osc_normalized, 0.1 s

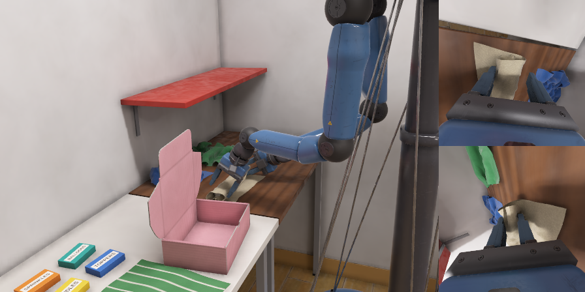R 501 -105 39, 88 0 -47, -47 -1 -88, 27. L 507 107 46, 50 4 -87, 87 0 50, 67. Base. Camera -91 1332 642, 42 -86 -31, -90 -42 -5

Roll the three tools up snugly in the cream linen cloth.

[0.000, 0.000, 0.000, 0.000, 0.000, 0.000, 0.62, 0.001, 0.000, -0.005, -0.001, 0.110, -0.001, -0.42, 0.000, 0.000, 0.000]
